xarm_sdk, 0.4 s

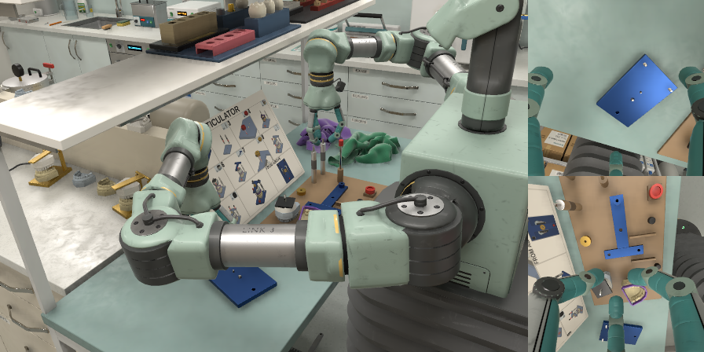R 463 -306 218, -1 0 -100, -80 60 0, 32, tips 0 -24 147, 21 12 146, -21 12 147. L 520 140 146, 0 -1 -100, 80 -60 0, 142, tips 0 82 147, 71 -41 147, -71 -41 147. Base. Camera -80 761 763, 50 -72 -48, -84 -54 -6
right.set_servo_cartesian([463.3, -306.0, 217.7, 179.8, -0.3, -126.8])
right.set_gripper_position(190)
right.move_thumb(0.0, -23.9, 146.9)
right.move_index(20.7, 11.8, 146.4)
right.move_middle(-20.6, 12.1, 146.6)
left.set_servo_cartesian([520.4, 139.7, 145.8, 179.9, 0.4, 53.4])
left.set_gripper_position(850)
left.move_thumb(0.0, 82.0, 146.6)
left.move_index(71.1, -41.1, 146.5)
left.move_middle(-71.1, -41.1, 146.5)
base.move(0.0, 0.0, 0.0)

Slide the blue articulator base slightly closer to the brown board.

right.set_servo_cartesian([460.3, -312.9, 216.9, 179.6, 0.1, -126.8])
right.set_gripper_position(189)
right.move_thumb(0.0, -23.6, 146.3)
right.move_index(21.1, 11.9, 146.5)
right.move_middle(-21.2, 11.8, 146.5)
left.set_servo_cartesian([517.6, 133.0, 148.0, 180.0, -0.1, 53.3])
base.move(0.9, 2.1, 0.0)
